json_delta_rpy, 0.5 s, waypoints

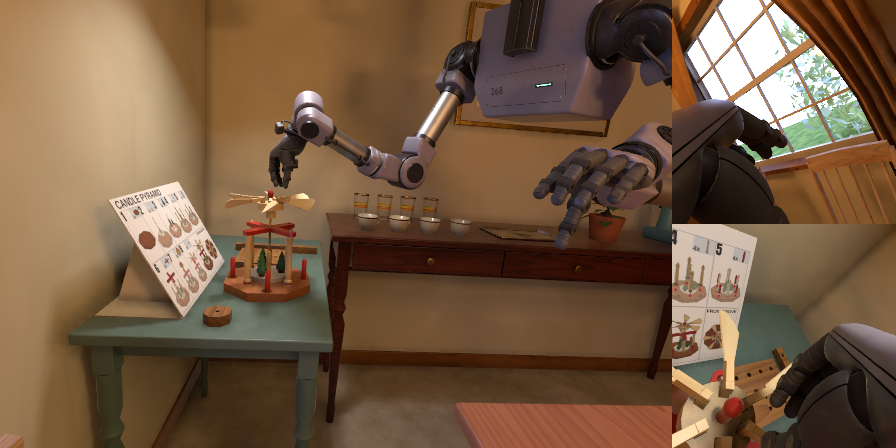R 514 -381 301, -5 -2 -100, 24 -97 1, 20, tips 15 29 124, 22 64 125, 5 64 125, -11 40 66, -27 37 59. L 389 333 342, 61 -1 -79, -77 -26 -58, 96, tips 15 12 123, 26 -105 124, 5 -106 125, -16 -106 122, -40 -102 103. Base. Camera 838 613 406, -44 -87 -20, -90 44 7

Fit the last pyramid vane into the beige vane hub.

{"right": {"position": {"x": -18.0, "y": 0.5, "z": 16.9}, "rotation": {"roll": -2.5, "pitch": -0.7, "yaw": 0.4}, "grip": 0.33, "thumb": {"thumb_x": 0.0, "thumb_y": -7.0, "thumb_z": 0.0}, "index": {"index_x": 1.0, "index_y": 7.0, "index_z": 0.0}, "middle": {"middle_x": 0.0, "middle_y": 7.0, "middle_z": 0.0}, "ring": {"ring_x": 0.0, "ring_y": 0.0, "ring_z": 0.2}, "little": {"little_x": -0.2, "little_y": 0.7, "little_z": -0.4}}, "left": {"position": {"x": -0.2, "y": 0.1, "z": 0.0}}, "base": {"forward": 0.0, "left": -0.2, "turn_left": 0.0}}
